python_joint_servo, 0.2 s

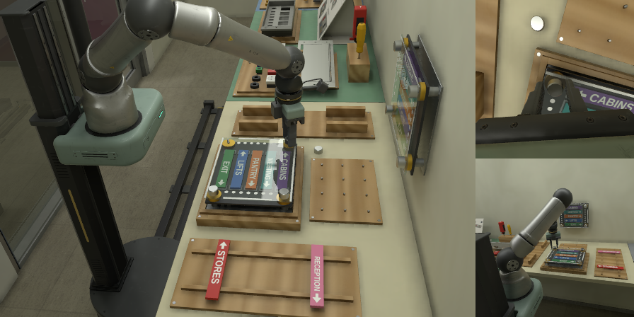R joints 45 52 58 105 -53 56 16, 550 -34 75, 0 0 -100, 36 -93 0, 33. Torso joints 538. Base. Camera 608 -1093 786, -15 79 -59, 99 14 -7
arm.servo_j([0.787, 0.904, 1.019, 1.826, -0.932, 0.980, 0.278])
arm.gripper.move(0.033)
torso.move(0.538)
base.move(0.000, 0.000, 0.000)

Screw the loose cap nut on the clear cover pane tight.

arm.servo_j([0.824, 0.962, 1.092, 1.824, -1.005, 1.035, -0.140])
